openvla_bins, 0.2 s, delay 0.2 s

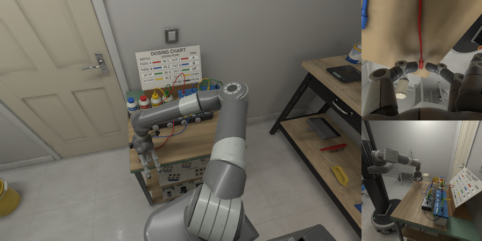R -207 196 959, -13 70 70, 59 62 -52, 16, tips 0 -21 158, 30 123 159, 0 19 160, -30 125 157. Base. Head -28 50. Camera 1661, 0 -64 -77

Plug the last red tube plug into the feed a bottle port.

128 131 132 128 128 128 12 128 132 128 128 128 128 128 124 128 128 128 128 128 128 128 128 128
